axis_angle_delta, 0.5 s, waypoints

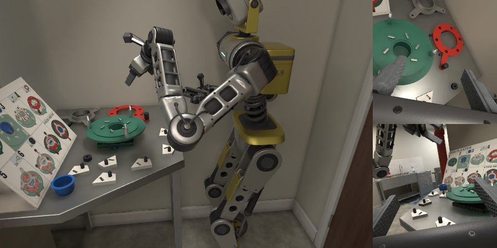R 256 -111 138, 60 76 25, 78 -63 5, 110. L 427 66 277, 47 -59 -66, -56 -78 30, 82. Base. Camera 281 953 514, -3 -90 -44, -100 3 -1

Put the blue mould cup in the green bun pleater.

right position: 0.0 0.0 0.0
left position: 9.6 13.2 -8.2; rotation: 0.40 0.24 0.88 26.7
base: 0.0 0.0 0.0
